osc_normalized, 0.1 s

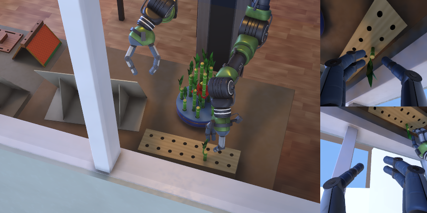R 658 -70 426, 59 28 -75, -52 85 -9, 41, tips 0 -29 146, 12 28 147, -12 28 147. L 675 211 166, 11 -14 -98, 77 64 0, 33, tips 0 26 146, 12 -25 147, -12 -24 147. Base. Camera 1700 464 1602, -59 -27 -76, -39 92 -2

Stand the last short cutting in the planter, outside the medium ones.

[0.000, 0.000, 0.000, 0.000, 0.000, 0.000, 0.35, 0.000, 0.000, 0.000, 0.000, 0.000, 0.000, 0.000, 0.000, 0.000, 0.020, -0.022, -0.059, 0.000, 0.000, 0.000, 0.61, 0.000, -0.011, -0.001, 0.000, 0.014, -0.001, 0.000, 0.010, -0.001, 0.000, 0.000, 0.000]
